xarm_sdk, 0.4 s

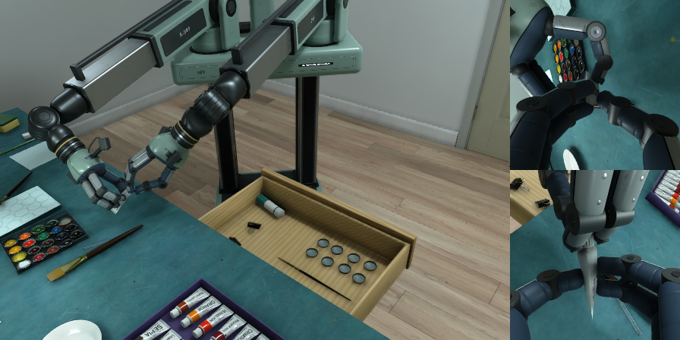R 659 -361 178, 39 65 -65, 91 -15 39, 8, tips 0 -18 129, 12 8 130, -12 7 130. L 642 -329 209, 16 -75 -64, -22 61 -76, 1, tips 0 10 145, 12 -8 147, -12 -8 146. Camera 1404 -72 734, -83 1 -55, 5 100 -5
right.set_servo_cartesian([659.3, -361.1, 177.8, 148.8, -40.4, 101.9])
right.set_gripper_position(53)
right.move_thumb(0.0, -17.6, 129.3)
right.move_index(11.5, 8.0, 130.3)
right.move_middle(-11.5, 6.7, 130.3)
left.set_servo_cartesian([642.4, -329.3, 209.2, -130.1, -3.7, -164.7])
left.set_gripper_position(9)
left.move_thumb(0.0, 10.2, 145.0)
left.move_index(11.5, -8.1, 146.6)
left.move_middle(-11.5, -8.4, 146.3)

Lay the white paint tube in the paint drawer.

right.set_servo_cartesian([659.0, -361.3, 178.0, 148.8, -40.5, 101.9])
right.set_gripper_position(0)
right.move_thumb(0.0, -11.7, 126.4)
right.move_index(11.5, 3.6, 127.7)
right.move_middle(-11.5, 1.9, 128.2)
left.set_servo_cartesian([645.1, -329.2, 209.9, -141.5, 34.6, -203.2])
left.set_gripper_position(0)
left.move_thumb(0.0, 5.3, 142.7)
left.move_index(11.5, -4.9, 145.2)
left.move_middle(-11.5, -3.5, 144.0)
